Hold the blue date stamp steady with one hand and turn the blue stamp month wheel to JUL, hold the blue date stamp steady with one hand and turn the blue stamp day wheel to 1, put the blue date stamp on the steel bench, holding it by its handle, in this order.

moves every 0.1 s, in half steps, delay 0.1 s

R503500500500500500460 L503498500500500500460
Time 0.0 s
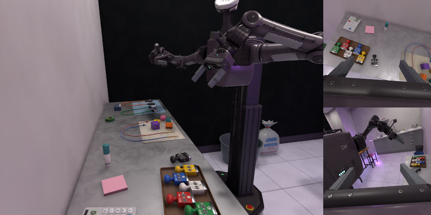C516 R518512554558507419419518444110e540522664 L536529432435573480466496594110e651500436

R498508494500506500460 L496512491500502500460
R492520481500518500460 L489534474500504497460
R485532469500526500460 L482554461499508496500
R482540461499532498460 L478564452499510496500
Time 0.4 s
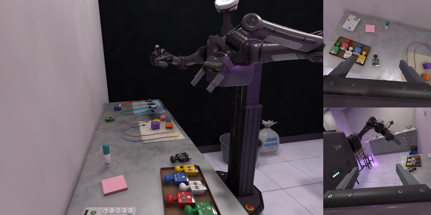C516 R516515551550507414414519452083e541523665 L534534428436574482469496595106e650500436

R478542459497534500469 L476570446499510496460
R478542462498536501500 L473572445499510496462
R478544462500536500500 L473572445498510494500
R478544462499536498500 L474572447498510494500e460504472
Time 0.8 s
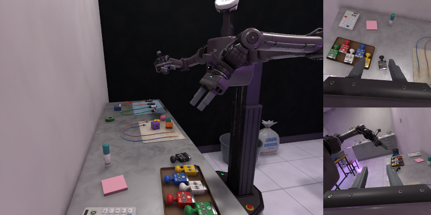C516 R511525541526506404405518475045e547527667 L528550416438577487476498597048e646498433

R479544463499536498500 L473572445499510496500e457510471
R479544463499536498500 L473570445499510496500
R479544463500536500500 L474570447499510496500
R480544465500534500500 L474572447498510494500
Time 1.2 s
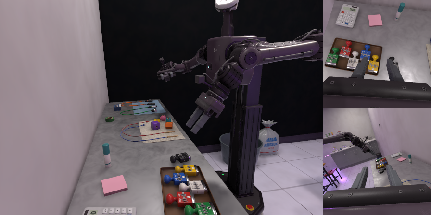C516 R506534534503505400402520498045e550532666 L522564405440579491483499599046e637499427

R478544466499534498500 L471572449498510494500
R478544466497536500500 L469572453499508496500
R478542466498536501500 L470564465499506498500
R480542468500534500500 L470554482
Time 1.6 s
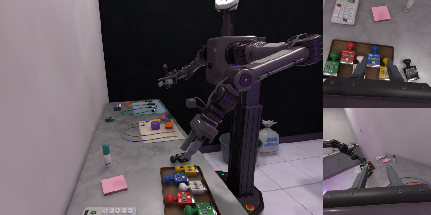C516 R501545524473504404406520527045e552543661 L515583392443582495491500600046e623501421

R481542470499534498500 L478534496
R481544470499536498500 L491512501500500500500
R481544470500536500500
R481542470498536501500
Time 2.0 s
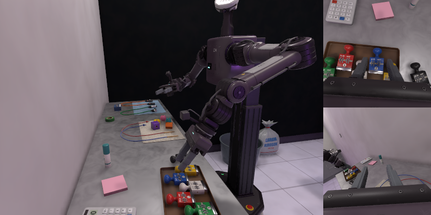C516 R496555517449504414417521551045e556557650 L511590390443582496492500600046e616503419

R481542470497536500500
R481544470499534498500
R479544471500534500500
R480542472500534500500
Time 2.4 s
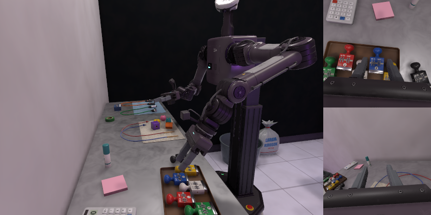C516 R491565509428504431433522571045e563571632 L511590390443582495492500600046e616503419

R485536476499532498500
R489528481498526501500
R495518489498516501500
R499506498
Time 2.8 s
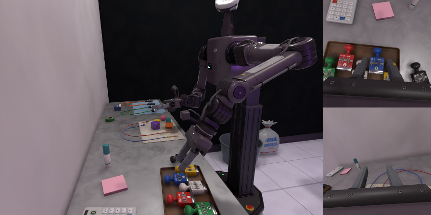C516 R488572504416504447449522583045e569577613 L511590390443582496492500600046e616503419

hold
R501498504500500500500
hold
L501498502
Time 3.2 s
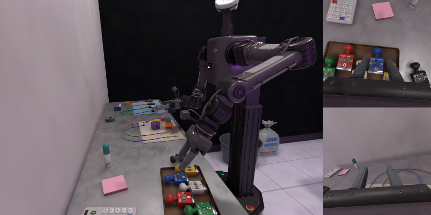C516 R487573504414504449451523584045e570578611 L511590390443582495492500600046e616503419

hold
R502496503 L502496503
hold
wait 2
L490514503
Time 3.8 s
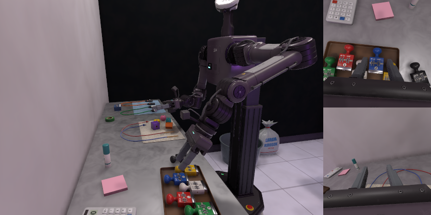C516 R487573504414504449451523584045e570578611 L511590391443582495492500600046e616503419

L477530502
L471540501
R501498502 L470542499
L473538500
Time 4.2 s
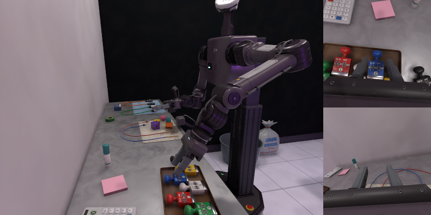C516 R487573504414504449451523584045e570578611 L507596390443582496492500600046e610506419

L478532501
L484524502
L488516501
L496506501
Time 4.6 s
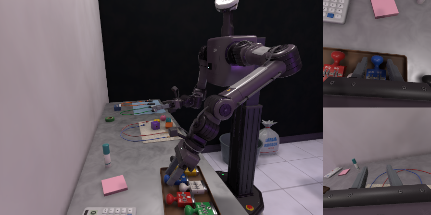C516 R487573504414504449451523584045e570578611 L501604390443582496492500600046e603509418

hold
L502498503
L502498503497500500460
L501498502499500498460
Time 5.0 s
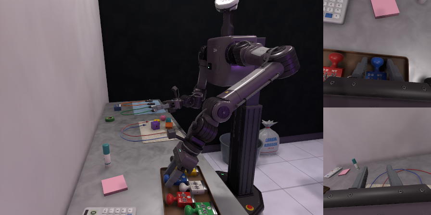C516 R487573504414504449451523584045e570578611 L500605390443582496492500600046e602510418

L501496502500500500460
hold
hold
hold
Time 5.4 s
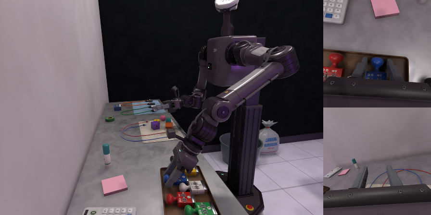C516 R487573504414504449451523584045e570578611 L500605390444582495492500600046e602510418

hold
L501498502500500500467
hold
hold
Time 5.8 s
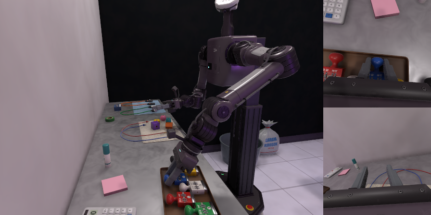C516 R487573504414504449451523584045e570578611 L500605390444582495492500600029e601510418

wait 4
L502472503
L501444504
L497420512
L490414524500498500500
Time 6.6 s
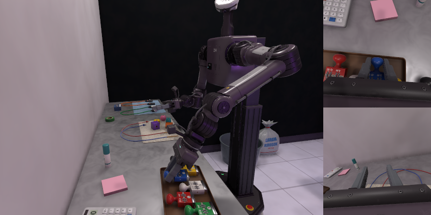C516 R487573504414504449451523584045e570578611 L500601390444582495492500600029e604508418

L479430550500492500500
L466456573500488500500
L460474585500488500500
L459482588500488500500
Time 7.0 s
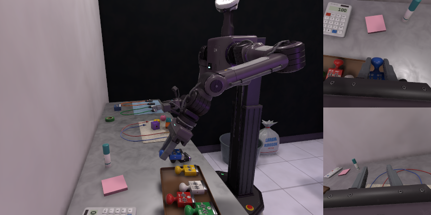C516 R487573504414504449451522584045e570578611 L497586398444582493488500599029e606506418

L461484589500486500500
L461484589500486500500
L459482591500488500500e439508504
L461482589499488498500e427506511
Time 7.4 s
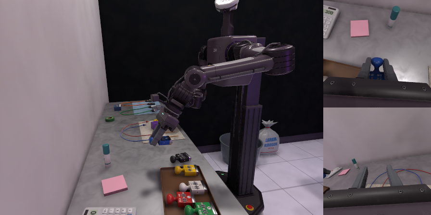C516 R487573504414504449451523584045e570578611 L486581419445582486476500597029e597508418

L461482589499486498500e420508515
L461484589500486500500e418504519
L461484589500486500500e414504524
R502498499 L461484589500486500500
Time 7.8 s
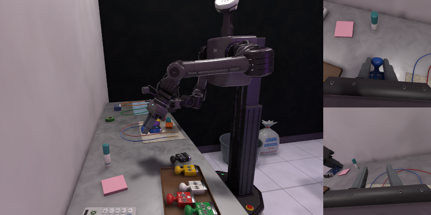C516 R487573504414504449451523584045e570578611 L477578439447583481467500594029e581509421

R497502475 L462484591500488500500
R492508451 L461484589500488500500
R490508434e468494437 L461484587500486500500
R489508429e461490432 L463486586499486498500
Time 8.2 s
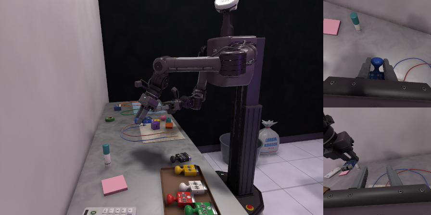C516 R486574498414504449451523584045e569578605 L467575458449583476457500590029e561511430

R490506441e476490439 L469486576499490498500e428480564
R495504455 L477488561500492500500e446468551
R500500476 L489490533e472476530
R503498493502500499500
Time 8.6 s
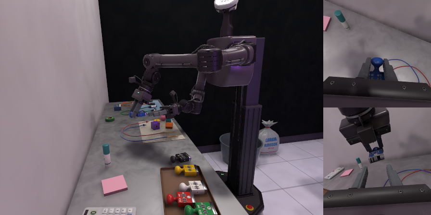C516 R483576484414504449451523584045e564576592 L459573474452583471450501586029e545507443

L504498502
hold
hold
hold
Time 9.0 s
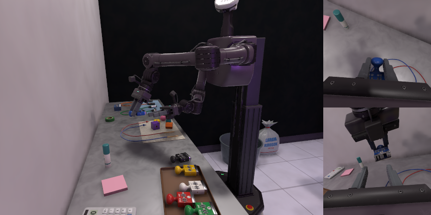C516 R484576483414505449451522585045e564576591 L459572475452583471449500586029e545506444

R501500504
R502500506 L502498503
hold
hold
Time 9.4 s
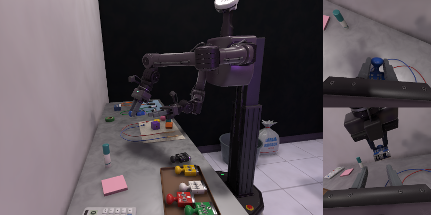C516 R483576484414505449451522585045e563576591 L459572476452583471449500586029e544506444

R501498502
hold
Re483496500
Re457490506
Re441484510
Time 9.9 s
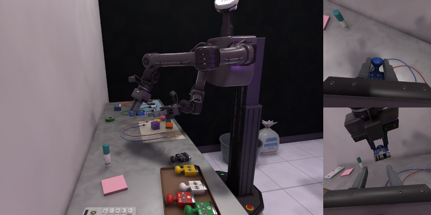C516 R484576483414505449451522584045e562576592 L459572476452583471449500586029e544506444

Re437478508
Re437474505
Re440472501
R501498502e442470497
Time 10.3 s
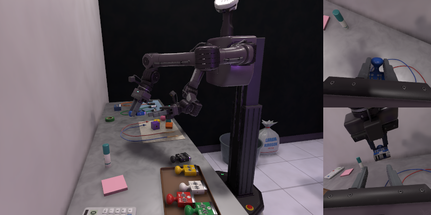C516 R483576484414505449451522584045e549571594 L459573476452583471449500586029e544506444

R485500493500502497500e459474487
R467502482501502494500
R460502475501500494500
R457500474
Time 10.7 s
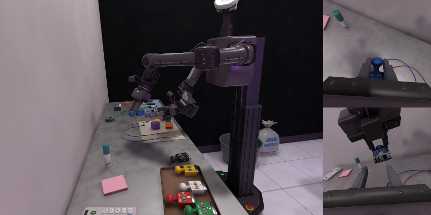C516 R478577481414507450453523585045e540566591 L459572476452583471449500586029e544506444

R463492480
R474482487
R487478495
R497478500
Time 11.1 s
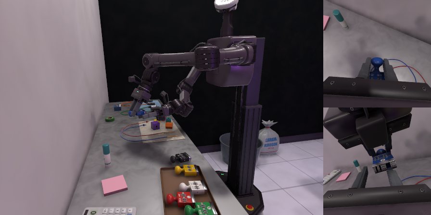C516 R471575476414508450453523585045e538564586 L459572475452583471449500586029e544506444

R501484502 L502498503
hold
R497492500
R492494496
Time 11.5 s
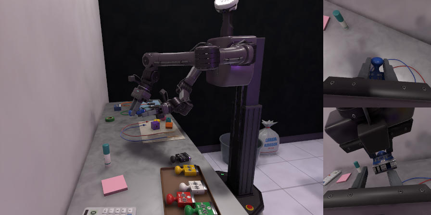C516 R471573476414508450453523585045e538563586 L459572476452583472449500586029e544505444

R490494493
R490494493
R491494494
R490496497
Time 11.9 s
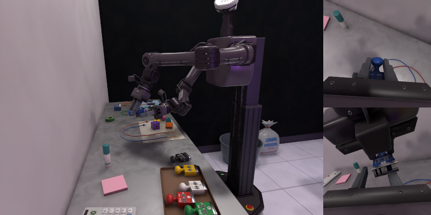C516 R468573474414508450453523585045e537562585 L459572475452583472449500586029e544505444

R493496497
hold
R503500500
R504506502
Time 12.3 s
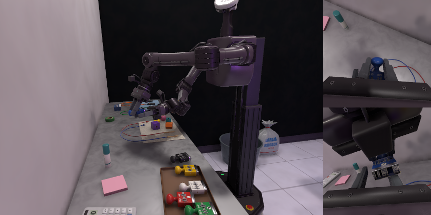C516 R467573474414508450453524585045e537562584 L459572475452583472449500586029e544505444

R504508502
hold
hold
hold
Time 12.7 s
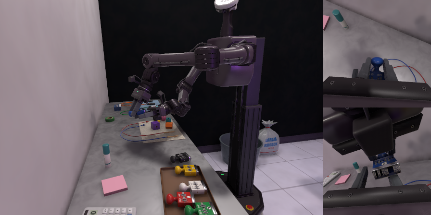C516 R467575473414508450452523585045e537562583 L459573476452583471449500586029e544506444

hold
hold
R502500503
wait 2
R509498491
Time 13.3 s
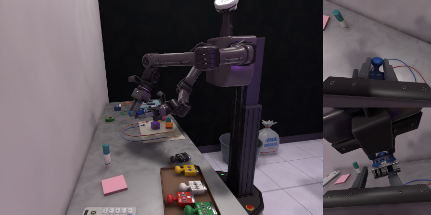C516 R467575474414508450453523585045e538562584 L459572476452583471449500586029e544506444

R514496482
R511490487
R503486498
R501488502
